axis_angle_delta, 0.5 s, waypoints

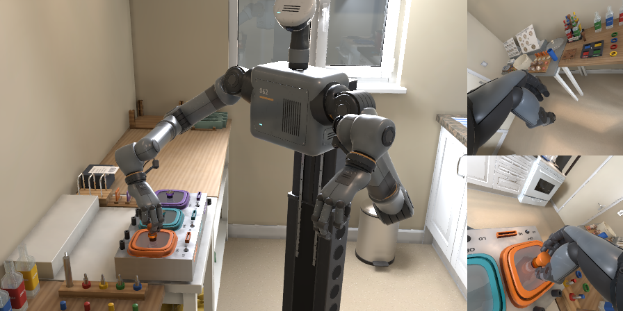R 504 -179 1013, 0 -1 -100, 16 99 -1, 35, tips 17 21 124, 26 72 125, 6 72 125, -13 40 65. L 455 435 1240, 0 -1 -100, -100 -1 0, 36, tips 17 -20 124, 26 -73 124, 6 -73 124, -13 -40 67. Base. Camera 1254 956 1767, -65 -67 -36, -72 69 1

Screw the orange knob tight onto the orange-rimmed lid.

right position: 0.3 0.1 0.1; rotation: 0.01 0.01 1.00 59.2; gripper: 2.4; thumb: 0.0 0.5 0.0; index: 0.0 -0.5 0.0; middle: 0.0 -0.5 0.0; ring: 0.0 0.0 0.1
left position: 0.0 0.1 -0.1; rotation: -0.76 0.65 0.00 0.1; gripper: 3.7; thumb: 0.0 0.0 0.0; index: 0.0 0.0 0.0; middle: 0.0 -0.1 0.0; ring: 0.0 0.0 0.0
